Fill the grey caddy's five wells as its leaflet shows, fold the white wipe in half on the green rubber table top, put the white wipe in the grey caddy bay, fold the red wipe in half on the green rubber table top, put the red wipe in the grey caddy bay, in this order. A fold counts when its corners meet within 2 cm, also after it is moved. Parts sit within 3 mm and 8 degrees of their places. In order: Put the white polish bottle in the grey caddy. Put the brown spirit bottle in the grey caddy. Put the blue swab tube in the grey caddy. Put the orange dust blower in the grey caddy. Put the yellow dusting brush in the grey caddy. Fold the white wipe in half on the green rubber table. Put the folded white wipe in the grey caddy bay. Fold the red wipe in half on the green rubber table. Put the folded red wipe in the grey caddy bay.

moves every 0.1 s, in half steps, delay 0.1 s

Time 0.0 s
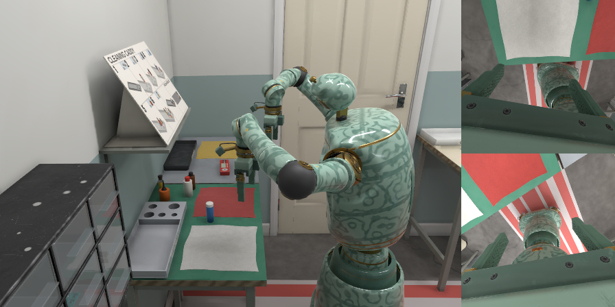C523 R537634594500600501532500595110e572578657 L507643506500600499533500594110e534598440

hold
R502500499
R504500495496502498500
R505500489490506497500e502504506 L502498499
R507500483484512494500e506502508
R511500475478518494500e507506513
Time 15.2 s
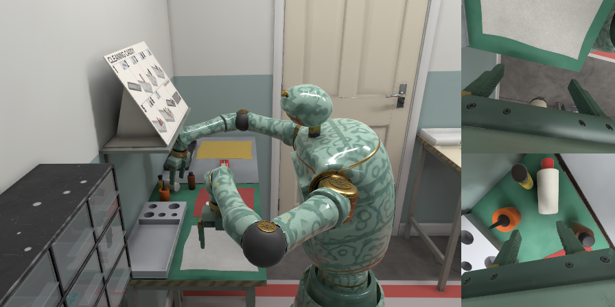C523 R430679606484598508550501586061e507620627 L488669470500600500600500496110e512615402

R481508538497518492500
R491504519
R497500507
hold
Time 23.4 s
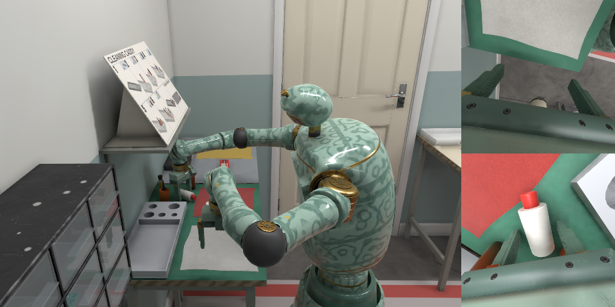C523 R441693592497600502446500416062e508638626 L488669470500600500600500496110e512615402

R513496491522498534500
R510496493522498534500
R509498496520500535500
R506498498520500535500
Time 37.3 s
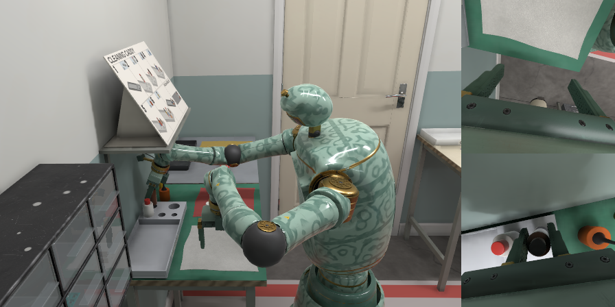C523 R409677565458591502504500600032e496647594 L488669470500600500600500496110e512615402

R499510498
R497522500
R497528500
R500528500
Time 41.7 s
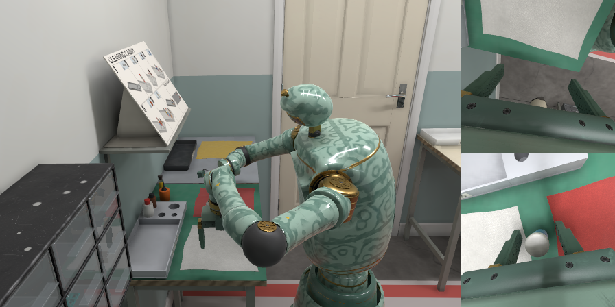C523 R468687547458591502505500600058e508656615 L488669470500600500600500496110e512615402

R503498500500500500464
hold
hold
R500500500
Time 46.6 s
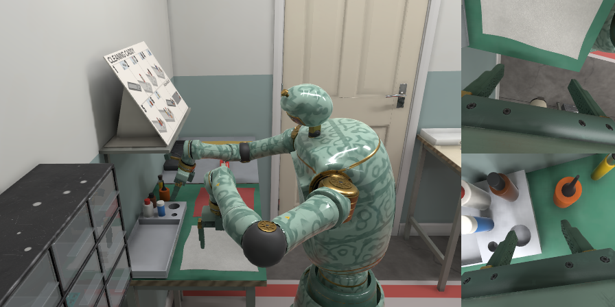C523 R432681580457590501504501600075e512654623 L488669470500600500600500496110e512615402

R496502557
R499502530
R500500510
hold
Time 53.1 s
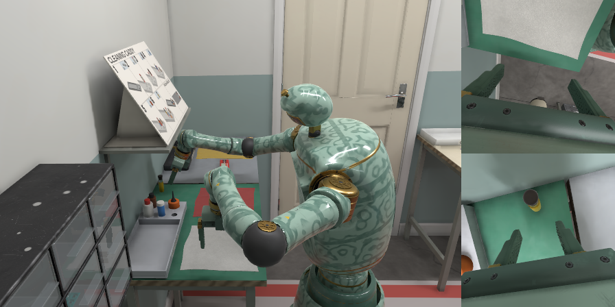C523 R424682610458591502504500600059e515652628 L488669470500600500600500496110e512615402

hold
R484506499500500500494
R467514502
R455520503
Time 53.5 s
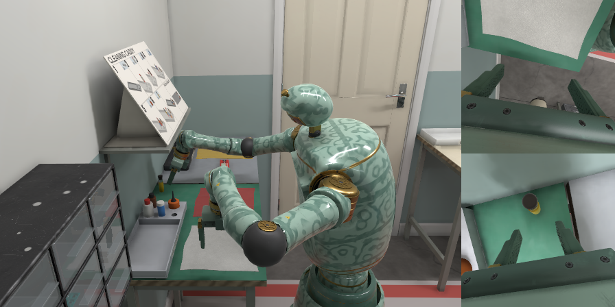C523 R421683610458591502504500600053e513652626 L488669470500600500600500496110e512615402

R452520502
R457518502
R464514501
R478508501
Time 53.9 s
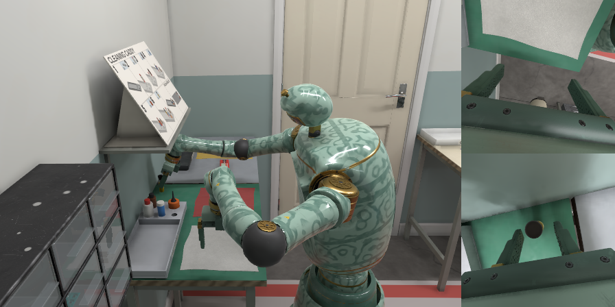C523 R412688610458591502504500600053e506650618 L488669470500600500600500496110e512615402

hold
hold
hold
R500498500500500500463
hold
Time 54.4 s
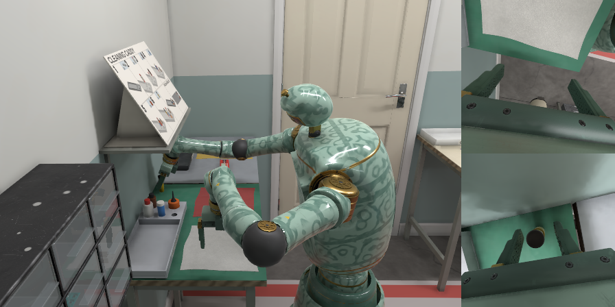C523 R411688610458591502504500600053e506650617 L488669470500600500600500496110e512615402

R502498499
hold
R503494500
R501476502500500500494
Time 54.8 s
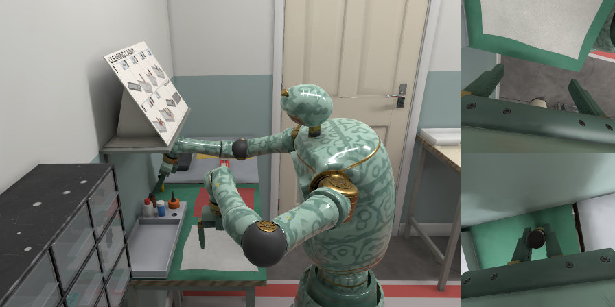C523 R411688610458591502504500600021e506650617 L488669470500600500600500496110e512615402

R503456498
R516446481
R532448459
R548466441
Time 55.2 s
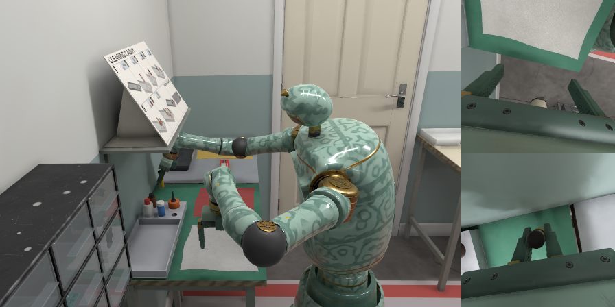C523 R413679608458591502504500600021e506648619 L488669470500600500600500496110e512615402

R559486425500500500500
R565498419
R568502419
R568502417
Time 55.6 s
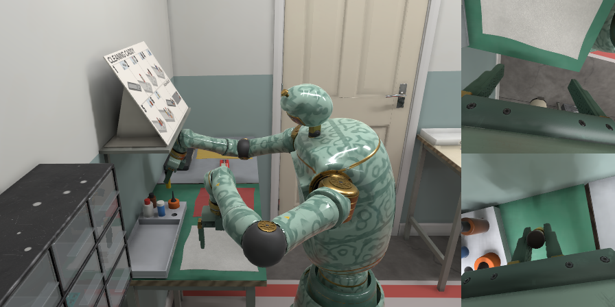C523 R425676592457590502504500600021e510653622 L488669470500600500600500496110e512615402

R566500418
R566500418
R564500417
R547502412
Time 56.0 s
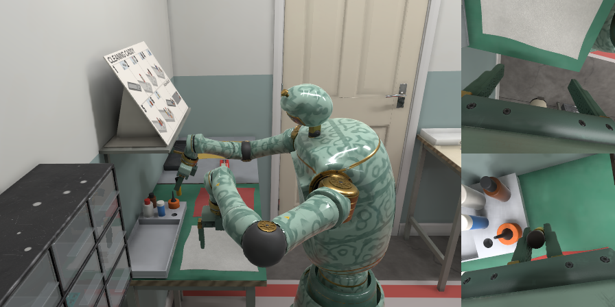C523 R439676575457590502504500600021e511654621 L488669470500600500600500496110e512615402

R524502404
R491504405
R464502415
R459502433
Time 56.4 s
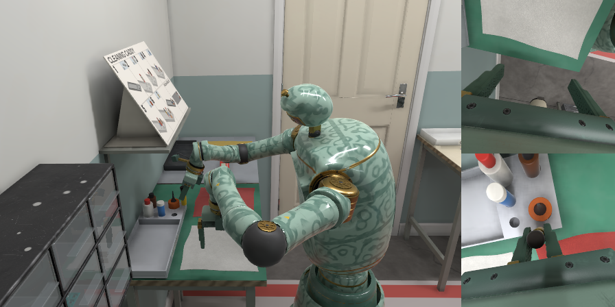C523 R441677556459591502505500600021e503653608 L488669470500600500600500496110e512615402

R469500453500498503500
R484500477
hold
hold
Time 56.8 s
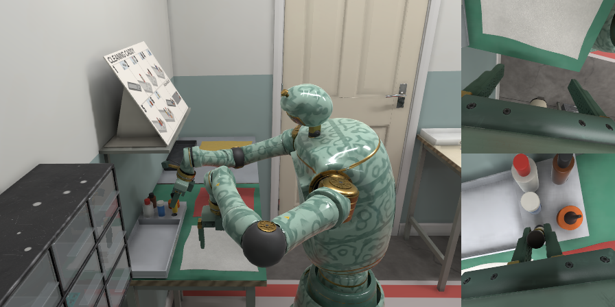C523 R436677548458591502504500600021e500653602 L488669470500600500600500496110e512615402

hold
R497510500
R496522498
R497530500
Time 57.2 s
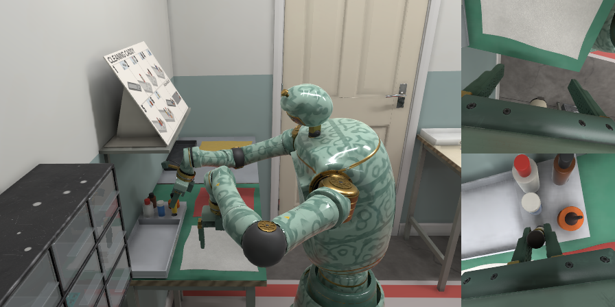C523 R435679548458591502504500600021e501654602 L488669470500600500600500496110e512615402

R500530500
R501528502
R502526499
R502516499
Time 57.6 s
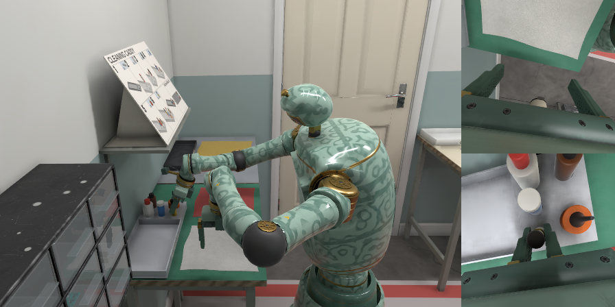C523 R435685548458591502504500600021e502657601 L488669470500600500600500496110e512615402

R502504499
hold
hold
R501502502500500500515 L500500500500500500460
L500500500500500500460
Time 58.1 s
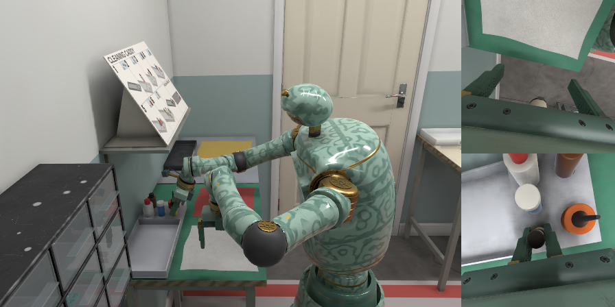C523 R435686548457590501504500600021e502658602 L488669470500600500600500496109e512615402

L501498502500500500460
L503498500500500500460
L502498499500500500461
hold
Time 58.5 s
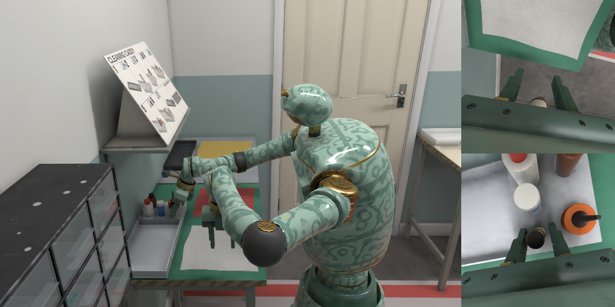C523 R435687548457590501504500600036e503658602 L488669470500600500600500496026e512615402

hold
R502498499
R512490499
R526474499
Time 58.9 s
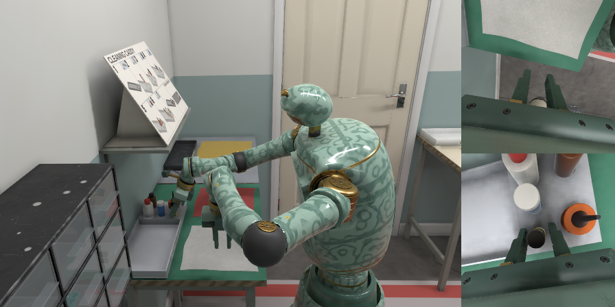C523 R435686548457590501504500600036e503658602 L488669470501600500600499496026e512615402

R542464497502494499500
R555462490504482495500
R558470488506470491500
R549484487507464490500e500494510
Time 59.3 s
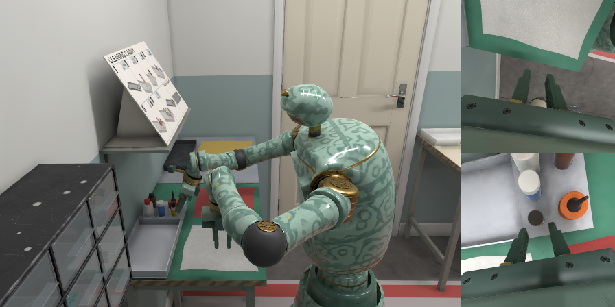C523 R445679546459591499495498600036e503655606 L488669470501600500600499496026e512615402

R542492487509464489500e500500503
R537498486510464490500e500498503
R535498487509462491500e500496503
R535500487507462490500
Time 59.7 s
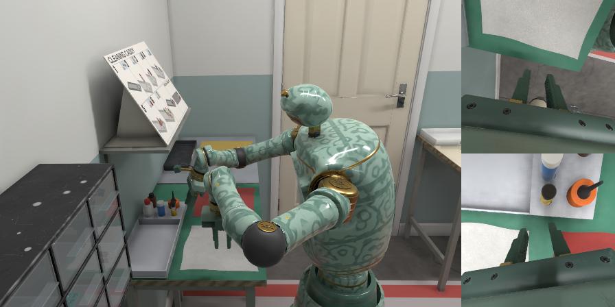C523 R453678544466594495469493595036e503655607 L488669470501600500600499496026e512615402

R535500487507464490500
R532500487507464490500
R533498488507464490500
R533498488507464490500
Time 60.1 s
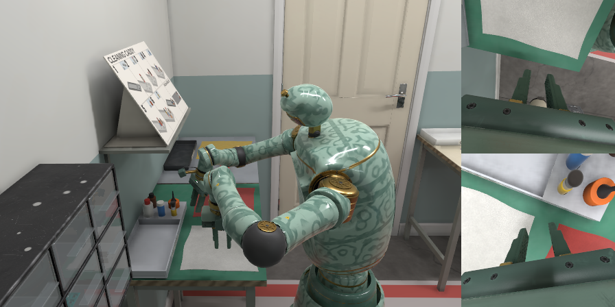C523 R461678541475596492441491580036e502653607 L488669470501600500600499496026e512615402

R533500488509464491500
R535500487509462491500e497500492
R533498488507464490500
R535498490507464490500
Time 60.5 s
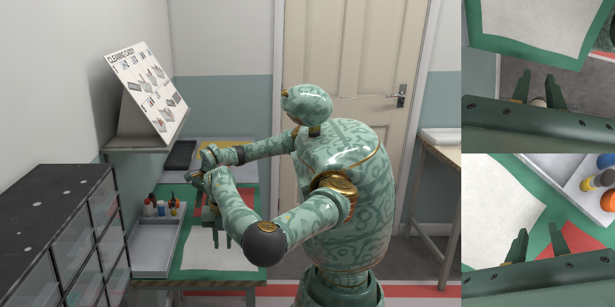C523 R467678538482598492423491563036e501652606 L488669470500600500600500496026e512615402

R535498490507464490500
R533500488507464490500
R533498488509462491500e491480494 L497504507
R535500490509462491500e491480494 L491512514
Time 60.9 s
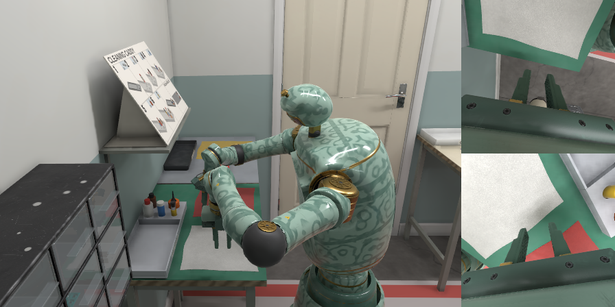C523 R474678536491599494409494540036e500649604 L487669470500600500600500496026e511615402

R533498491506464491500 L480522524
R533498491507466490500 L472532533501502502500
R527498493507470493500e490480493 L470532534
R523498494505476494500e492480496 L478524528
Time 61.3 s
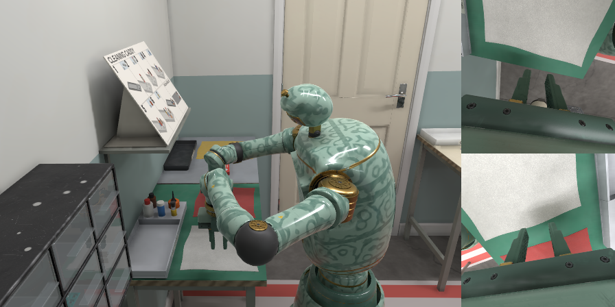C523 R481678534498600498401498515036e498646603 L483674475500600500600500496026e506619408

R515500497502484496500e496486498 L487514517
Re499494498 L495504506
hold
R500498500
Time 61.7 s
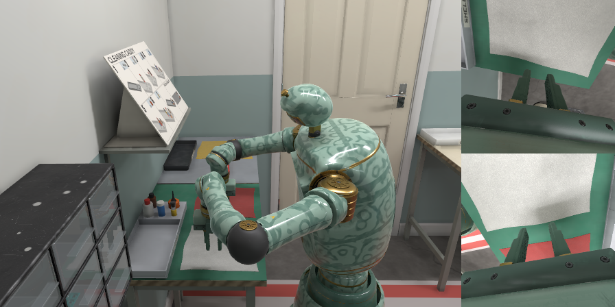C523 R484678534500600500400500505036e497644603 L480677478500600500600500495026e504620410

hold
R503508500500500500497 L503510500500502500507
R507524503 L507530503
R512544506500502500500 L510552503
R515556507 L512568506
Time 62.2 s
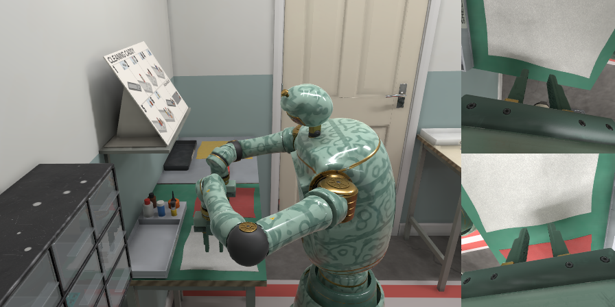C523 R484682534500600500400500505033e499648603 L481681479500600500600500495033e504624410

R513556508e524554505 L511568505
R509544506e520546500 L510552503
R507534503 L506536501
R503526500 L503526500498502501500
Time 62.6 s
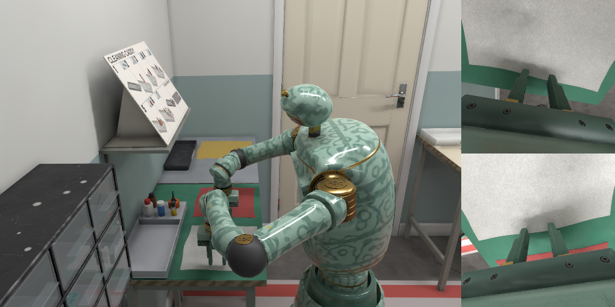C523 R486693535500600500400500506033e503658604 L483694479500600500600500494033e504631411

R503516500 L500518500
R503508500 L501508502500500500500
R500502500
hold
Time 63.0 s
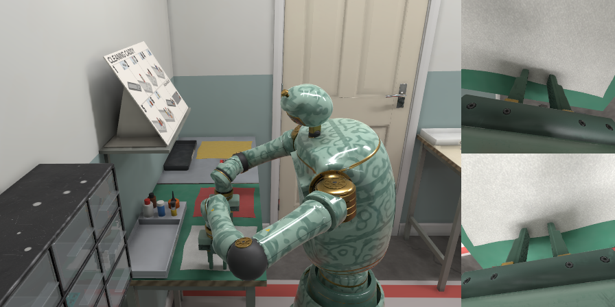C523 R486695535500600500400500506033e504659604 L483697479500600500600500494033e503632411

hold
R500502500500500500493 L501504502500500500493
hold
L500504500500500500493
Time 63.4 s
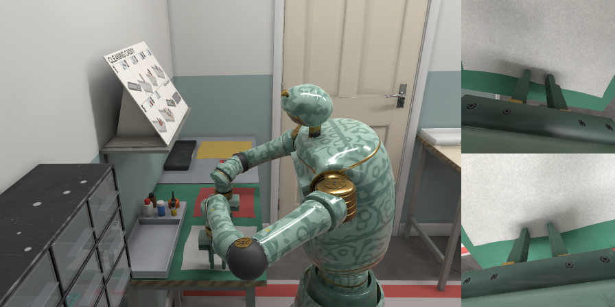C523 R487695535500600500400500506026e504659604 L483697479500600499600500494026e503632411

R500502500500500500493
L500504500502500499493
R500502500500502500493
L502504499500500500495
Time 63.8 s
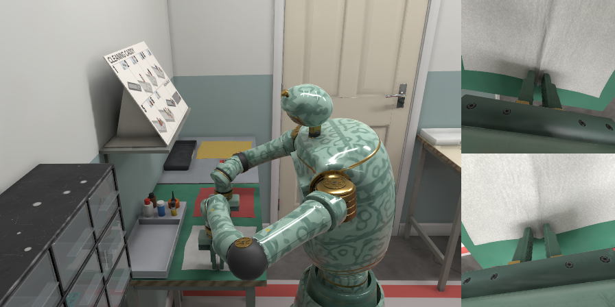C523 R487695535500600500400500506013e504659604 L483697479500600500600500494008e503632411

R500502500500500500495
L502504499500500500497
R500502500502500499497
L502504499500500500497
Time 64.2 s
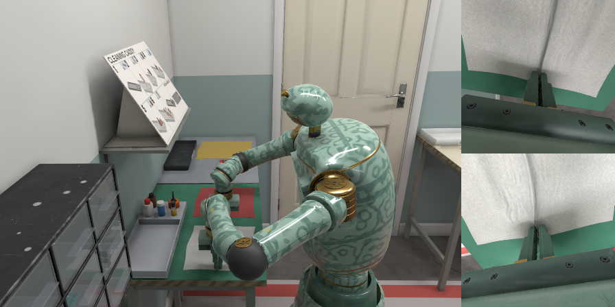C523 R486695535500600500400500506002e504659604 L483697479500600500600500494002e503632411

hold
hold
R500502500500500500497
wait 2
R503482500 L502484499
R503456500 L502458499
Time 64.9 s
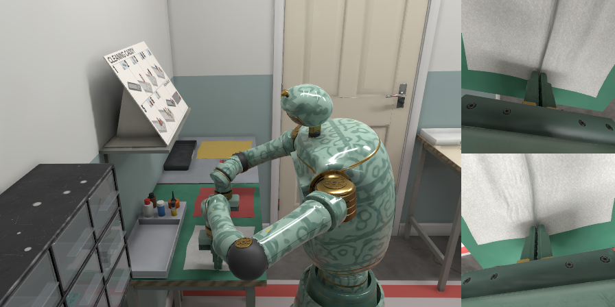C523 R487694535500600500400500506002e503658604 L483696479500600500600500494002e503632411

R503426498e474438501 L503426498
R505408496e472422498 L505406496
R510400493e470410497 L511400495500500497500
R517402490499500496500e475408493 L520402490499498496500
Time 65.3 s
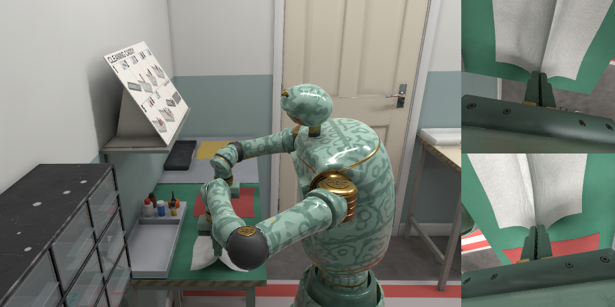C523 R488676534500600500400500506002e497642604 L484678479500600500600500494002e504620409

R528414480500498490500e478418484 L532412479499498491500
R527434473499496488500e484436474 L536434471499498488500
R499486481500496490500e493476483 L505486479500498490500
R462536495e501520494 L464534494
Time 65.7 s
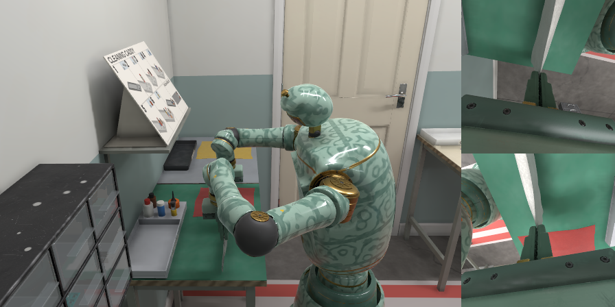C523 R491664530507600500400506504002e494629600 L488665474506600500600494496002e508612406

R441562503 L441560503
R439562504 L438562503
R442562502500500503500 L441562500
R442562502 L442562502
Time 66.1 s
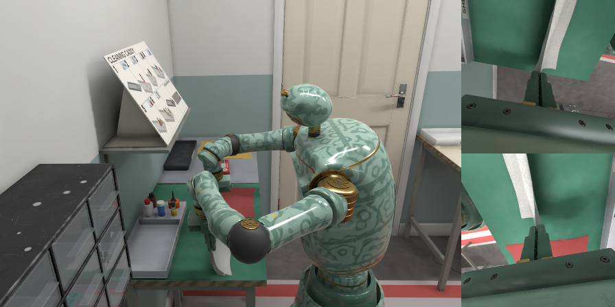C523 R479677530508600500400508504002e495639599 L476678475507600500600493496002e504621410

R442562505 L441560503
R446558504e511556477 L445556503
R455546503e512548479 L457546502500498503500
R465536503501500504500 L467536502
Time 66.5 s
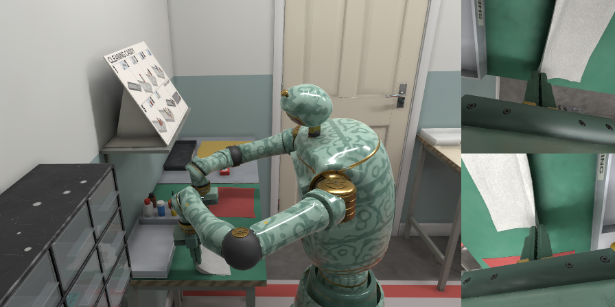C523 R468688531508600499400508504002e497650594 L465690475507600500600493496002e500629415

R472530503 L471528501501500504500
R477526502501500504500 L476524500
R486516501 L486514501
hold
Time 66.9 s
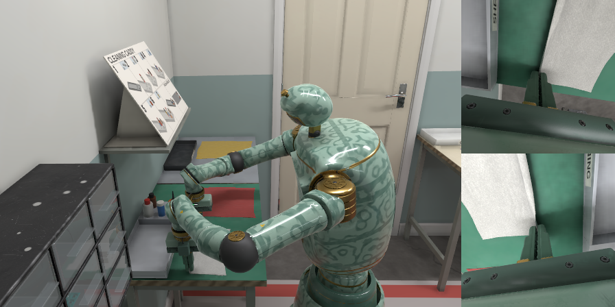C523 R463694531506600500400506504002e498654591 L460695475506600500600494496002e499632417

hold
hold
R497494502500500500524 L497496500500500500524
R494488502 L494490502
